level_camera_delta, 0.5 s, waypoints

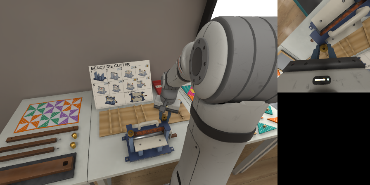R 128 529 445, 0 100 0, -94 0 34, 26. Base. Camera 1500, 0 63 77, 100 0 0

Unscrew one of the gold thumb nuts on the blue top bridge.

R500500501501361500474 B500500500
